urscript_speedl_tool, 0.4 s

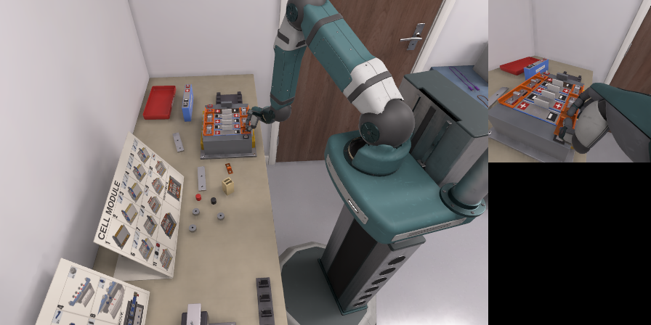R 1 808 935, -50 86 0, 1 0 100, 0, tips 18 35 106, 18 57 108, 6 44 67. Base. Camera 936, -1 74 67, 100 1 0

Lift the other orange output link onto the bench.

speedl(in_tool([-0.007, -0.186, 0.006, 0.11, -0.01, -0.20]), a=5)
rq_move(255)
set_thumb([0.000, 0.000, 0.000])
set_index([0.000, 0.000, 0.000])
set_middle([0.000, 0.000, 0.000])
set_base([0.000, 0.000, 0.000])
